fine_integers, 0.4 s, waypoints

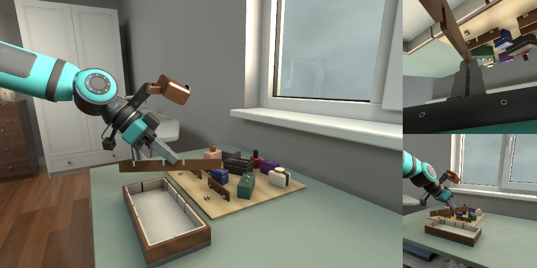R 742 51 125, 70 -12 -71, 18 98 0, 3. Camera 685 -452 297, 24 94 -23, 97 -26 -3
74221,5124,12481,2122,23473,-837,263

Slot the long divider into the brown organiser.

72096,2918,12073,8047,22387,-3368,0
